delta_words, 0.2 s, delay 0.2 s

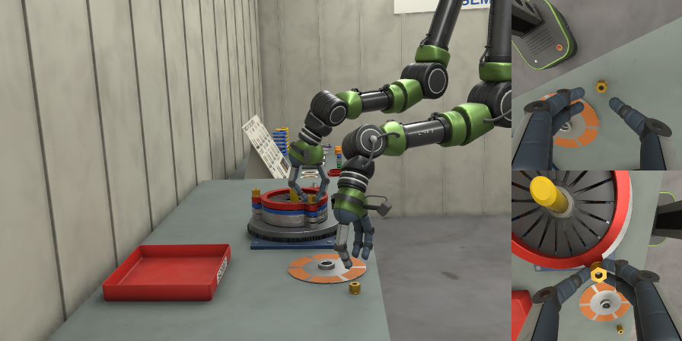R 123 391 1512, 7 100 0, 100 -7 -4, 14, tips 0 -16 145, 12 15 146, -12 15 147. L 181 440 1179, 5 100 7, -61 9 -79, 35, tips 0 27 145, 12 -25 147, -12 -25 146. Base. Camera 519, -1 20 98, 100 6 0

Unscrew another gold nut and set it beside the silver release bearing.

R right 0 tipaway 0 open 21t500489500i500512500m500511500 L right 0 close 1t500500500i500500500m500500500 B500500500
